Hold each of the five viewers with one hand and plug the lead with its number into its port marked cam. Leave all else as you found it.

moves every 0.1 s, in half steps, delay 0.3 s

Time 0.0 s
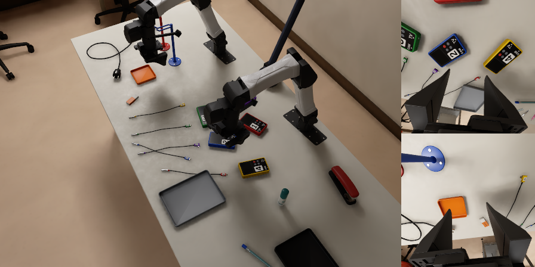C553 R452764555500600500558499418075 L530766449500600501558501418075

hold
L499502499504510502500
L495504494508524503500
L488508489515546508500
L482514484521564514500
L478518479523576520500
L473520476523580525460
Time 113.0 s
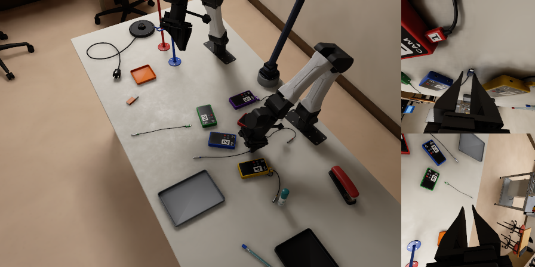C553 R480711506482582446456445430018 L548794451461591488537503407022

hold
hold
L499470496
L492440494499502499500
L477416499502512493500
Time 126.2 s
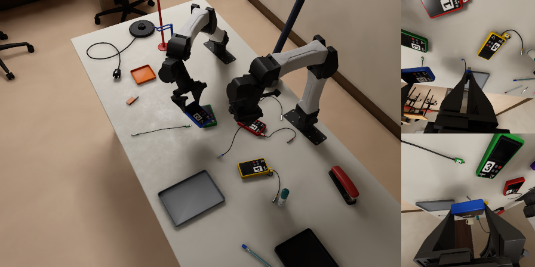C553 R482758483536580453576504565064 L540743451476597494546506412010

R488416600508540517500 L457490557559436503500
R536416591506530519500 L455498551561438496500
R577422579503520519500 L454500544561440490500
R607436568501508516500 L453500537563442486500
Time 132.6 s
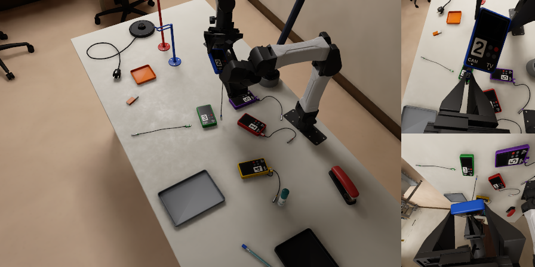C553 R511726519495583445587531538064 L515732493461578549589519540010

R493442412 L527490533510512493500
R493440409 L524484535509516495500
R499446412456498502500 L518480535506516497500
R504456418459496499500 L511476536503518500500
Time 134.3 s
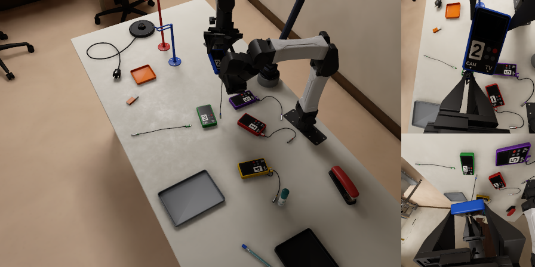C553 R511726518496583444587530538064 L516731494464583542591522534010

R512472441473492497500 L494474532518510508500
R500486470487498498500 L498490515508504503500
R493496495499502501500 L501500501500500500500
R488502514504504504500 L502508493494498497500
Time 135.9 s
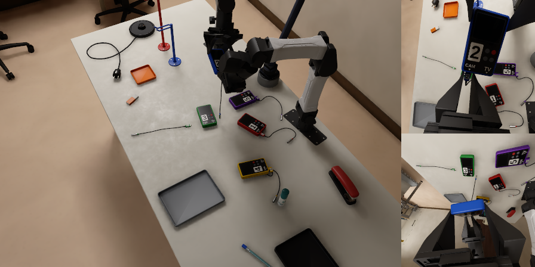C553 R510726520493584446587531538064 L515732494465585540592522533018

L507484496
L509478492500500500500
L509478492
L506484495
hold
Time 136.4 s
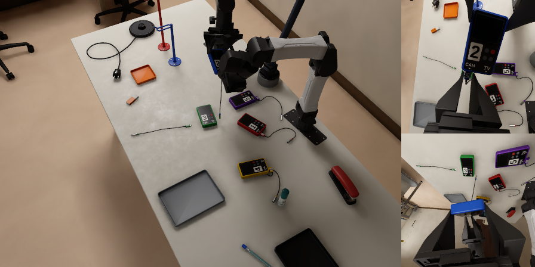C553 R510726520493584446587531538064 L516730494465585540592522533018

hold
hold
R498488504496496498500 L512492481503500503500
R501480507493492495500 L522484459503496506500
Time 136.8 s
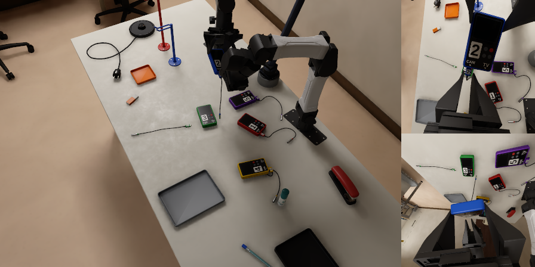C553 R510726520493584446587531538064 L517727493465585540592522533018

R523478466488480487500 L533476432501490510500
R549480411483470481500 L537472413499484514500
R566482373480464478500 L536478400499476511500
R572482365479462476500 L534484391498468507500
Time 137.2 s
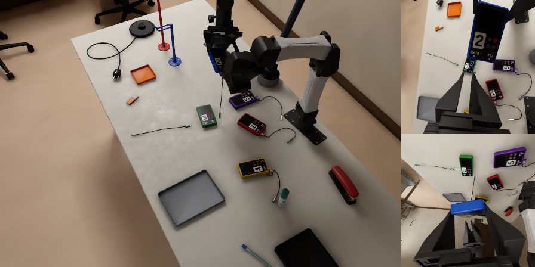C553 R511724520499583445586528542064 L519725485461583539590525537018

R578486368479462476500 L531490388500464503500
R576494372477460478500 L533490390501462501500
R573506375478458479500 L532494407501468501500
R569518379478458479500 L529498425501474501500
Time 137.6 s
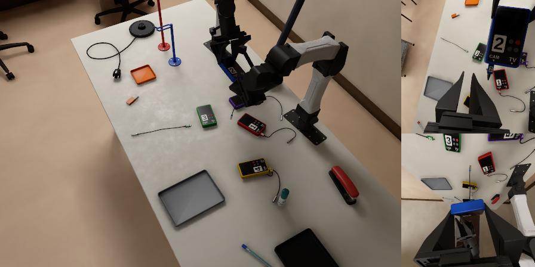C553 R524722497525576440578520559064 L525722465449582528579531553018

R550540385481458482500 L524502446501482501500
R525562394485460486500 L519502461500488500500
R496588415492466491500 L512504478501494499500
R465604443499476496500
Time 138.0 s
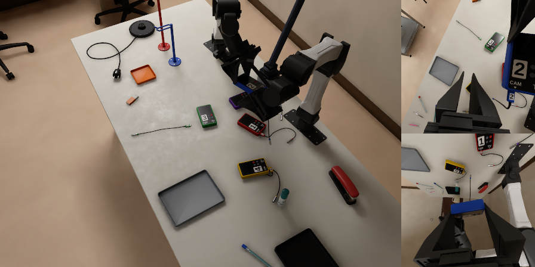C553 R535728477549567444564516575064 L530721449444581518567531568018

R442606469506482500500 L503500500
R430602482507486502500
R428604492510488502500
R431608498510490502500
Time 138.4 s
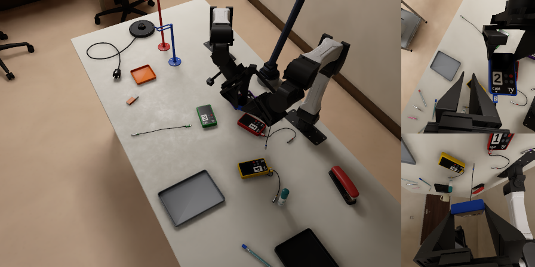C553 R530748466559566455551512585064 L531722446444581516564530570018

R435614499508492500500
R443612500506492497500
R465594500503492497500
R487584504504494496500
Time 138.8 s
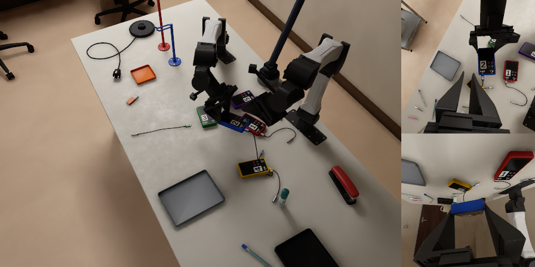C553 R516770467560572465546505589064 L531722446444581516564530570018

R501564507
R504548507503496494500
R506528503
R506520503
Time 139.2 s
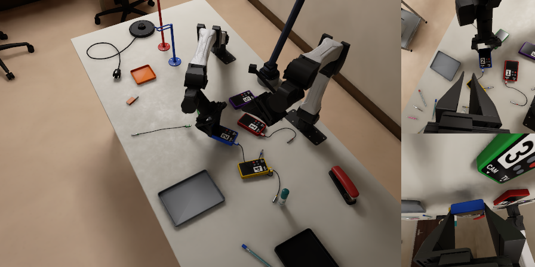C553 R511786468561573469543502590064 L531722446444581516564530570018

hold
R506510500500498494510
hold
R501496499
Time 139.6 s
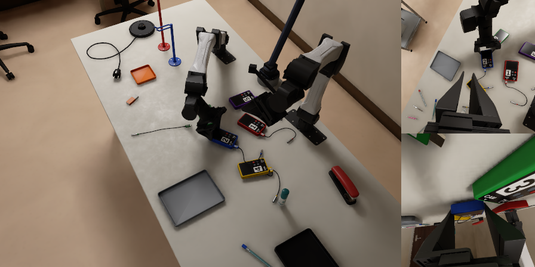C553 R511790469561573470542501591064 L531722446444581516564530570018

hold
R503496500
R503496500
hold
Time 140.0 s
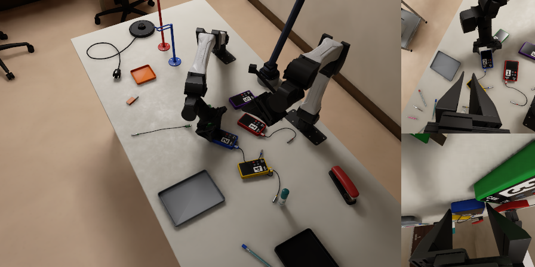C553 R511790469562572470542501591074 L531722446444581516564530570018

hold
hold
R503472500500502500500 L486510502490516501500
R497446503500504500500 L469522504477534502500
R465422518500512500500 L446538506463556504500
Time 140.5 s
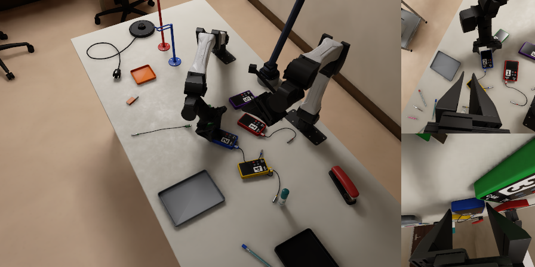C553 R511789468562572470542501591074 L531722446444581516564530570018

R436412536497518500500 L430550512453570505500
R409428560497526500500 L419562514449580506500
R402456580499528501500 L417568518449582506506
R407476594500528500500 L414576524447584507500
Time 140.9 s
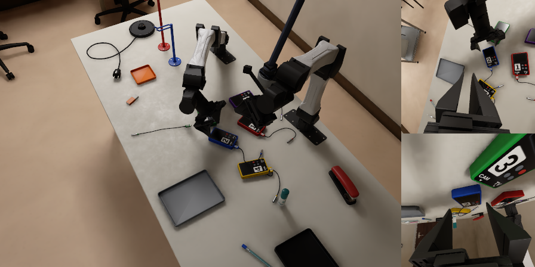C553 R505777471560572465548503588074 L523728448448584517582543539018

R415486603500528500500 L412580528449584509500
R429496610501528499500 L409582531450584510500
R443500610501526499500 L406582536450586510500
R458504600501522499500 L406584545450586510500
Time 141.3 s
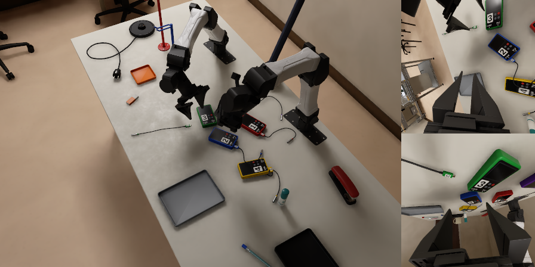C553 R488771487552572454563505578074 L508741452453587516584549476024

R471508585500518497500 L405586550451586512500
R484508563499514499500 L408592553451584512500
R493504546497510500500 L409596560451584512500
R497500524 L414598566454582512500
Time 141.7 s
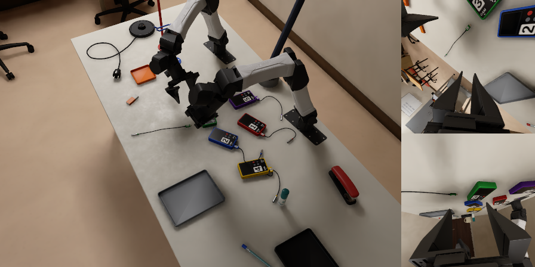C553 R479772506545572447574503567074 L491757461456589514552537423024

L420596569458576511500
L440590559467560508500
R499492496 L461580546478540506500
L482568527489522502500
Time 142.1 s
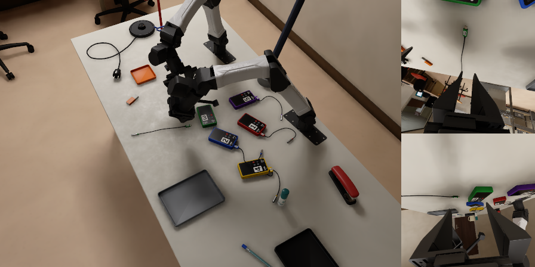C553 R478774513542572445577503563074 L475775473456589511501512401024

R500494497 L491548511
L497528503
hold
hold
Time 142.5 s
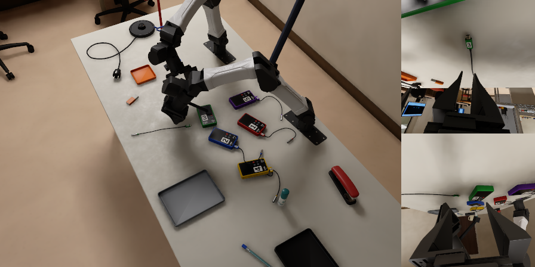C553 R478773513542572445577503563074 L470787479456589510482503402024

hold
L518504500498486491500
L537502502498472483500
L552496501497460476500
L555488501496458477500
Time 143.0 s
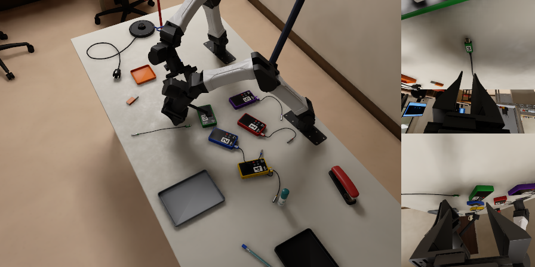C553 R478773513542572445577503563074 L470788480456589510482502402024

L548486500495464483500
L538488501495472488500
L523494501496484493500
L511496501499492496500
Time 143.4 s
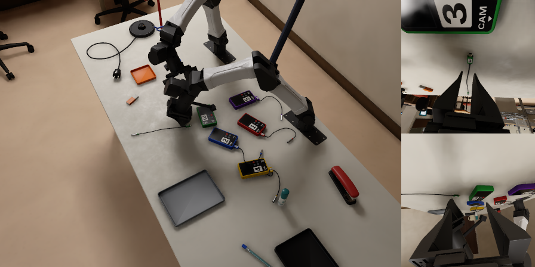C553 R478773513542572445577503563074 L479788480468595499506501400024

hold
hold
L497508503500498503500
L496522504498496504500
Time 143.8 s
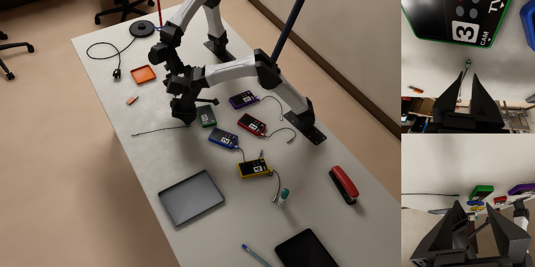C553 R478773512542572445577503563074 L483787480472596495516499401024

L497530503
L497530500
L499526499
L499522499500500500500
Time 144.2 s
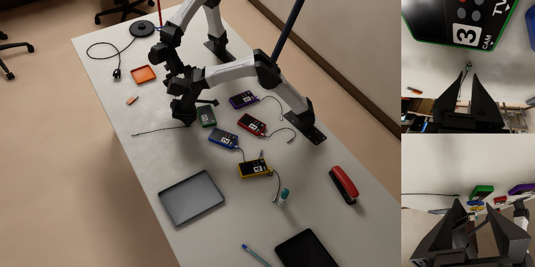C553 R478773512542572445577504563074 L483791480471595494517499401024

hold
L500506500
hold
hold
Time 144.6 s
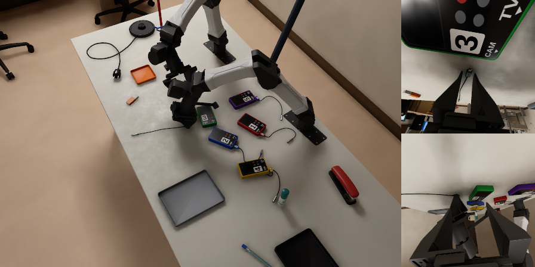C553 R478773512542572445577504563074 L483794480470595494517499401024

L499500499
L499494499500500500476
hold
hold
L500498500
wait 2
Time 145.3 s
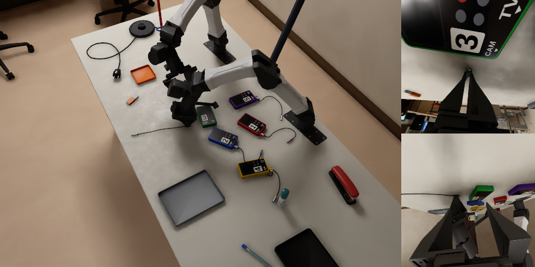C553 R478773512542572445577504563074 L482793480470595494517499401010

R513502494510504502500 L508492490501512499500
R525510489522508504500 L515486478504528499500
R541522482538516506500 L527484462506554500500
R551528479548524511500 L537488445507574502500
R561526475549530518500 L543492429507582502500
R564522475543532523500 L548496419508582503500
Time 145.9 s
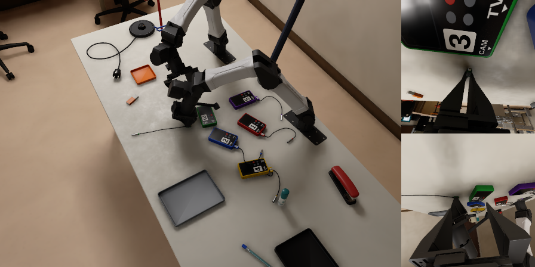C553 R481774511539577450579499561074 L484792477471596499506500400010

R561516478536530525500 L558496415508574503500
R551510481526526523500 L565494414510564505500
R538506485517522519500 L573494413508550503500
R526504490511516515500 L577494418507538505500
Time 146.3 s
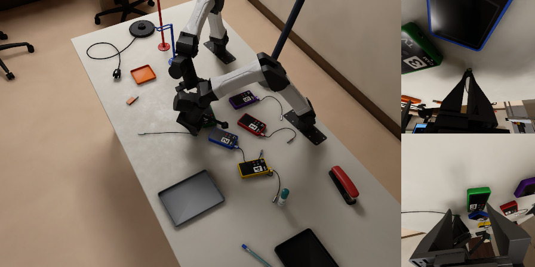C553 R492779506522593469589494544074 L492791464474595518455505411010

R516502497 L581498422507530505500
R507502499503504503500 L579500429506522503500
L567502443504516502500
L550502457504512502500
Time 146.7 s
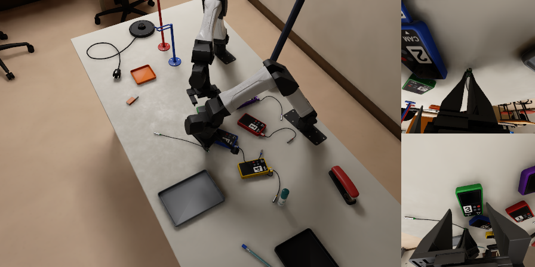C553 R498780503508597477595500532074 L506790447479593529430506429010

L536504471503508503500
L527506479
L518508487
L509510495
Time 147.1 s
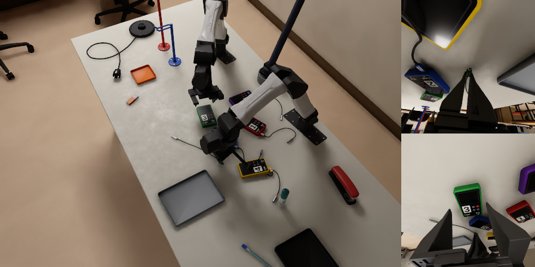C553 R499780503507597477595500532074 L517791437480592533424507436010

hold
L503506500500502500512
L501502499
L501496499
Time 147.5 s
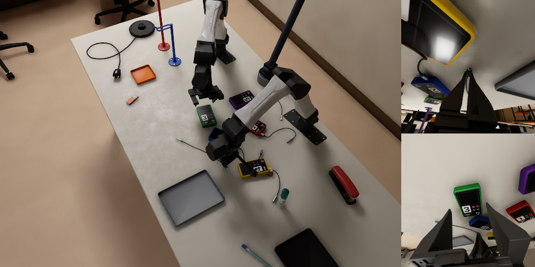C553 R499780503507597477595500532074 L520792434480592534423507436010

L501492499
L501492499
hold
hold
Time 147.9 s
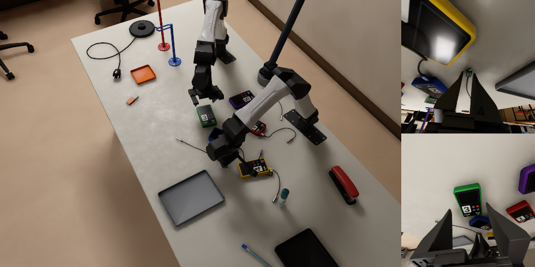C553 R499780503507597477595500532074 L520792434480592534423507437022

hold
R500516506503502500500
R500532508506504500500
R500538508
R500536503
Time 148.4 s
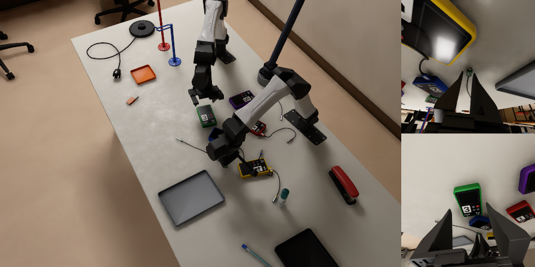C553 R499780503507597477595500532074 L520792434481592534423507437022

R500534500
R499534501
R499530501
R500524500
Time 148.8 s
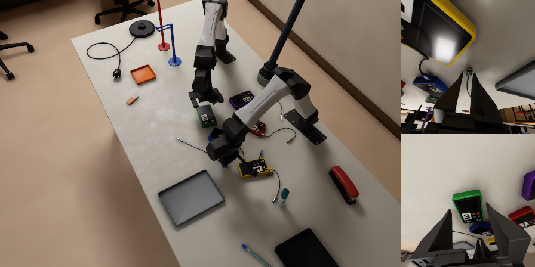C553 R499786504507598480595499531074 L520792434481592534423507437022

R500516500
hold
hold
hold
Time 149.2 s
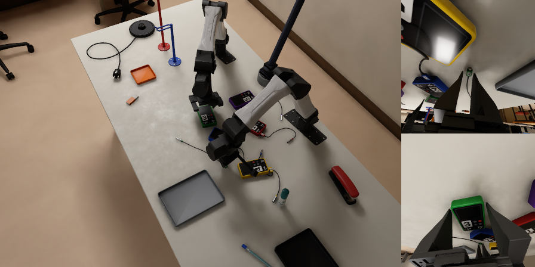C553 R500791504507598480595499531074 L520792434481592534423507437022

R499502499500500500460
R499502499500500500460
R499502499500500500460
R499502499500502500490
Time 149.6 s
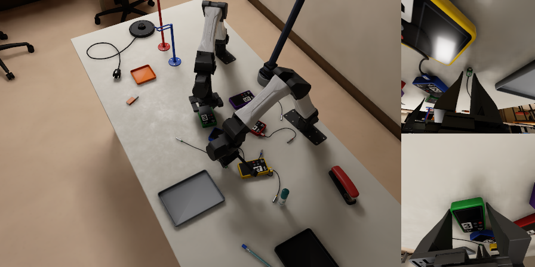C553 R500791504507598480595499531065 L520792434481592534423507437022

R500502500500500500490
R500502500500500500490
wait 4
L500474500
L500450500499500499500
L501436499492500488500
L507440499484500477500
L509466498474500465500
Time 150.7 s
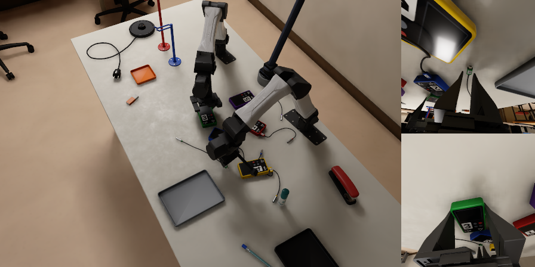C553 R499791504507598480595499531064 L520788434481592534423507437022

L510496496467500457503
L505516493461502457500
L500522492458502462500
L496518493462502470500
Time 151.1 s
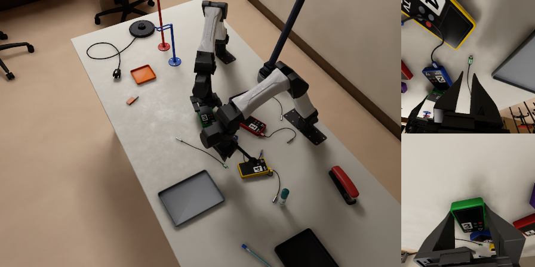C553 R499791504507598480595499531064 L521781434500598520424513436025

L494512497466502477500
L494508497474502483500
L496506496481502488500
L497502497489502494500
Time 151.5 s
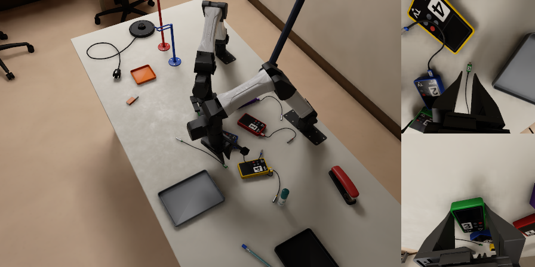C553 R499791504507598479595499531064 L521784433521598495426513434025

hold
hold
hold
L506518497497496500500
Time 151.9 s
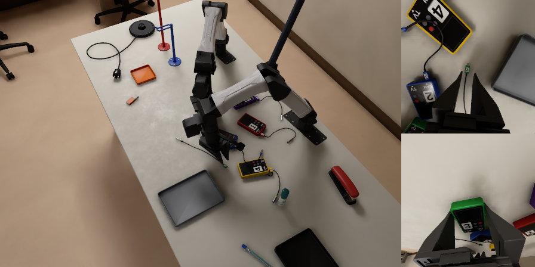C553 R499791504507598479595499531064 L521784432525596487425511434025

L509534495497492500500
L507538496
L504534496
L503528497
L501522499
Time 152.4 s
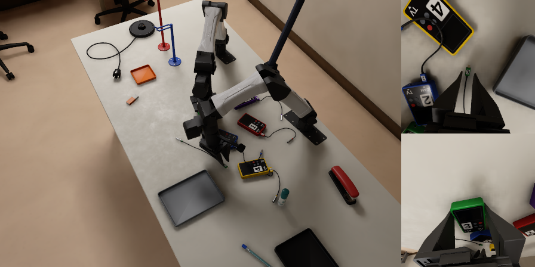C553 R499791504507598479595499531064 L522789432526596487427510432025

L501514499
hold
L501508499
hold
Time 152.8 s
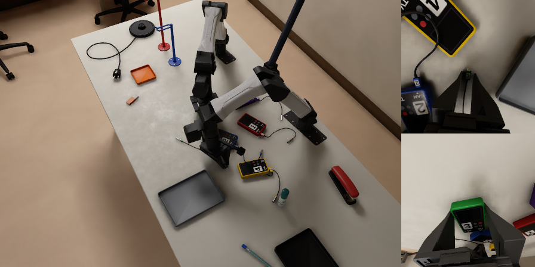C553 R499791504507598480595499531064 L522792431526596486427510432025

hold
L500502497
L499498499500498500475
hold
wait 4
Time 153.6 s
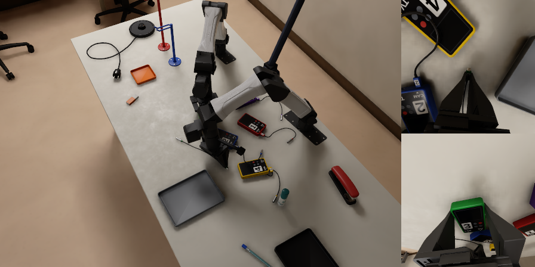C553 R499791504507598480595499531064 L522792431526596486427510432010

R502472496 L492478497497504506500
R498440489494502500500 L483448493494508511500
R466422471479506497500 L478406493488512519500
R433422455462510494500 L476376495485512525500
R394440451451512493500 L480356496482514527500
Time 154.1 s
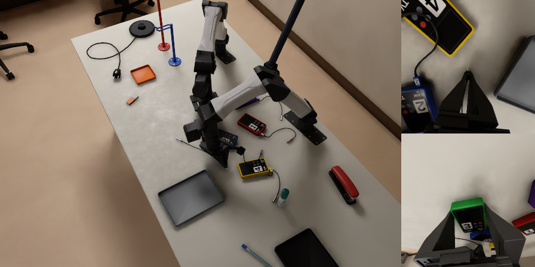C553 R499787504507598479595499530064 L520788431522596484426506433010

R369458451442514496500 L487350498482514527500
R355466461438512502500 L493350507484516533500
R351464475437510508500 L493356519488518538500
R358458488437506517500 L492368545498522545500
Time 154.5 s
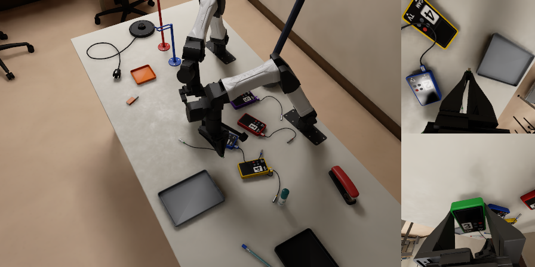C553 R482776496508588453598503522064 L516763430503596473421485440010

R370452496437500522500 L488384570507528550500
R398440497439492528500 L484408590516534550500
R430430493439486534500 L483428601520538549500
R468420486440476538500 L489442607523542549500
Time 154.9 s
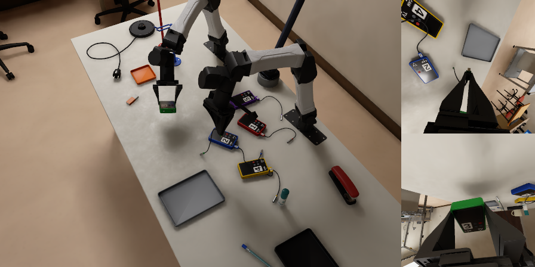C553 R455771494498564423598518512064 L513739437471592472422460451010

R501416480443468541500 L497452610523544547500
R544414474445462544500 L504458612523546544500
R579414472446456548500 L511460617523548544500
R615418475449452548500 L516462620523552544500
